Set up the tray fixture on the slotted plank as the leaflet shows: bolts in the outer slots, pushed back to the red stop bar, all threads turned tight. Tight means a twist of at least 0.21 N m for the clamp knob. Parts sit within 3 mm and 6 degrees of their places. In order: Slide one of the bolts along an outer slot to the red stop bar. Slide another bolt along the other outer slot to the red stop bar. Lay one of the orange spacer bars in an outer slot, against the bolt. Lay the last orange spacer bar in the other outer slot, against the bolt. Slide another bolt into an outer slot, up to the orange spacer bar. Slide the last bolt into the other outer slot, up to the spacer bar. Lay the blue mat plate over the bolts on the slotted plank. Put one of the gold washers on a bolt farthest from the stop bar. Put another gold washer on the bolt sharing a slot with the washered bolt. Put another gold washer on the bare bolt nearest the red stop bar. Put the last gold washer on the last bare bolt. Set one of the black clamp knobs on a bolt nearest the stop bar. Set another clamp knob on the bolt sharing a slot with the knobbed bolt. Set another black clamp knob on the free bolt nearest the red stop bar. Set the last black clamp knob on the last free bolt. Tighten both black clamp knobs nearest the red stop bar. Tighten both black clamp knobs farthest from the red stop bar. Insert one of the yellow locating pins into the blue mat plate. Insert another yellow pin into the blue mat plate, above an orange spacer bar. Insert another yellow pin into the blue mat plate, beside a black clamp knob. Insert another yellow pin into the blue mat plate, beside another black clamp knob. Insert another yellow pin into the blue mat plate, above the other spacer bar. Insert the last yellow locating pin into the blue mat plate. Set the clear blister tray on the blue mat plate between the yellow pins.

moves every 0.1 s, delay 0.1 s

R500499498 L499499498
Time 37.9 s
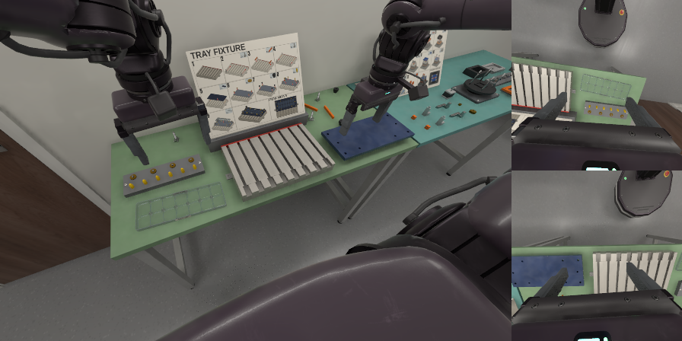C553 R574596364500600500411500454110e602507296 L464575320500600500411500454110e444482241 E474552

R500496498 L499496498
R499489498e498491502 L500490498e501492503
R499481498e498482503 L500482498e501483503
R500478498e499479503 L499479498e501480504
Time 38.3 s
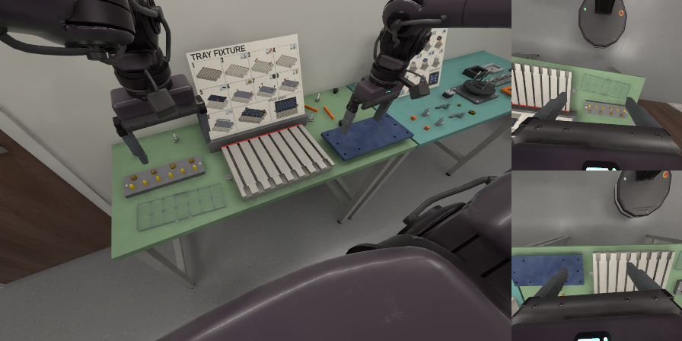C553 R574596364500600500411500454110e602507296 L464574320500600500411500454110e444482241 E474552

R500482498e499481503 L499482498e501482504
R499488498e499487503 L500488499e501488504
hold
R500499499
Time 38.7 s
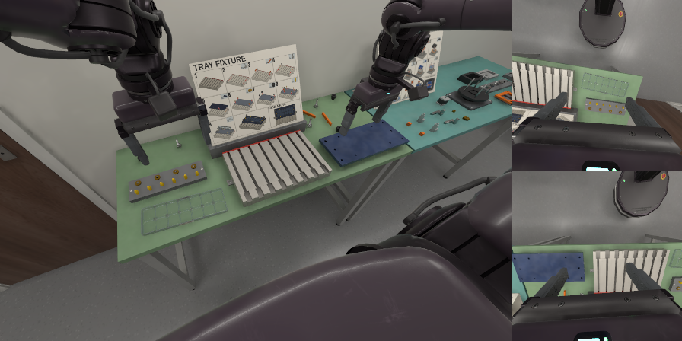C553 R574597364500600500411500454110e602507297 L464575321500600500411500454110e444482242 E474552

hold
hold
L499499497
hold
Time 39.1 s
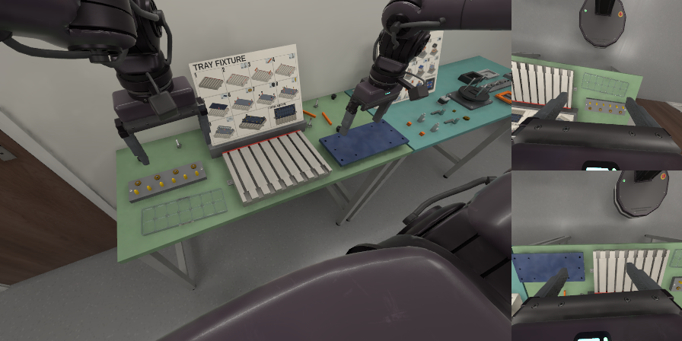C553 R574596364500600500411500454110e602507296 L464575320500600500411500454110e444482241 E474552

hold
R501499498501501501500
R502499498
R503500497501502502500
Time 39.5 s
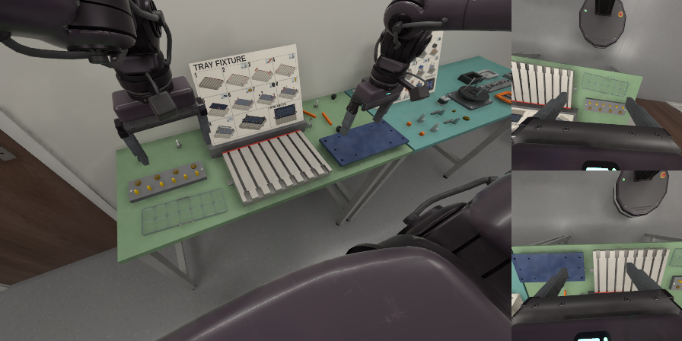C553 R575596364499600500411499455110e603508296 L464575320500600500411500454110e444482241 E474552

R503500496501503502500
R504500496501503503500
R504501496501503503500
R504502496501504504500
